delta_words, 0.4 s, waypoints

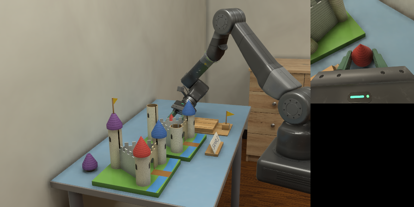R 55 546 1436, -63 58 -51, -63 0 78, 52. Base. Camera 566, -1 30 96, 100 3 0

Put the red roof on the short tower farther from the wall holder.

R right 2 up 137 near 61 close 1 B500500500
